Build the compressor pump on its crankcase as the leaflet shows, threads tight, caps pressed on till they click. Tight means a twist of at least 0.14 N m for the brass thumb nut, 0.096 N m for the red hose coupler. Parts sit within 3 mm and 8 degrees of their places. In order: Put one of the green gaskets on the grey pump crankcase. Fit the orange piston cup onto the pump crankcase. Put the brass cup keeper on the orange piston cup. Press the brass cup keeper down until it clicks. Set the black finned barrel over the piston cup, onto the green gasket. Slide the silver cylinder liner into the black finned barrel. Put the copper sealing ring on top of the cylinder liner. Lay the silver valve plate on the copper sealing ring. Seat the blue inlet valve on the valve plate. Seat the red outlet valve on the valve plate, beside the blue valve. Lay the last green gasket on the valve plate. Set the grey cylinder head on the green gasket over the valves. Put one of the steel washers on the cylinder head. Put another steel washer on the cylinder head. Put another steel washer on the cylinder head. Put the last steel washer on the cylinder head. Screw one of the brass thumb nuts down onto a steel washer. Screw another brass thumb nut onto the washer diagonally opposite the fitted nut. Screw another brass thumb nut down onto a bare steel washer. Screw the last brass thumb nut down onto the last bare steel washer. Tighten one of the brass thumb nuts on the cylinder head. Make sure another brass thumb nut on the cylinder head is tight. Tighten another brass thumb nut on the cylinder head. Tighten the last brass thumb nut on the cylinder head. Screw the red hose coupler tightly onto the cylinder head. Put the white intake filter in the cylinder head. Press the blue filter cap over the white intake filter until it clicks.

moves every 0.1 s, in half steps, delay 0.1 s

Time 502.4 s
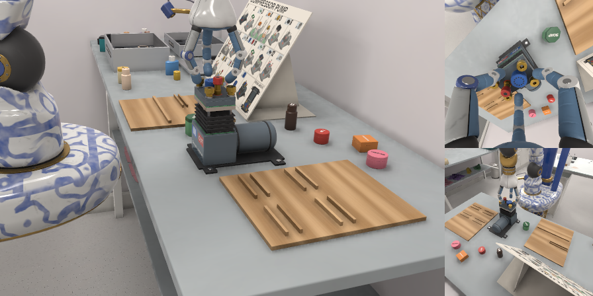C524 R496553472500600500573500569055t500465647i530518647m469518647e428459440

R472428491
R474446492
R481464493
R490482498
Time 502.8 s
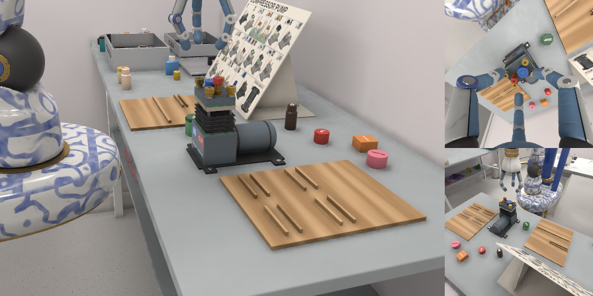C524 R491539470500600500573500569055t500465647i530518647m469518647e417458440

hold
R500500500
hold
hold
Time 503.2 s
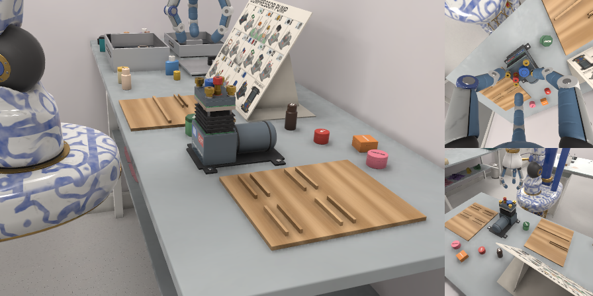C524 R489535470500600500573500569055t500465647i530518647m469518647e415458439

hold
hold
hold
hold
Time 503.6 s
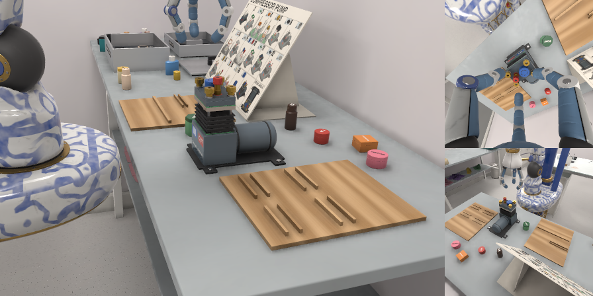C524 R489535470500600500573500569055t500465647i530518647m469518647e415458439

hold
hold
hold
hold
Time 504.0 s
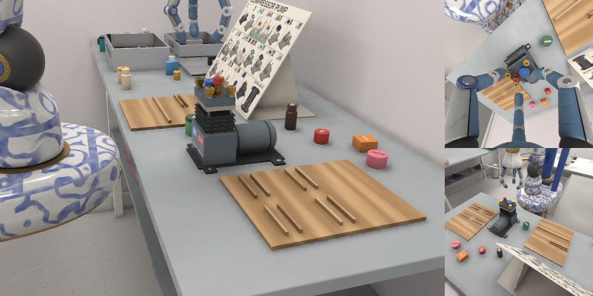C524 R489535470500600500573500569055t500465647i530518647m469518647e415458439

done
